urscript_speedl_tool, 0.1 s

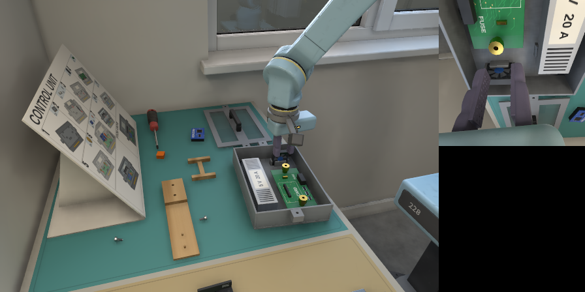R 144 415 588, 1 100 -4, -94 0 -33, 26. Base. Camera 495, 0 57 82, 100 -1 0

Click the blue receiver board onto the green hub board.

speedl(in_tool([-0.083, 0.026, -0.012, 0.03, 0.19, -0.94]), a=5)
rq_move(164)
set_base([0.000, 0.000, 0.00])
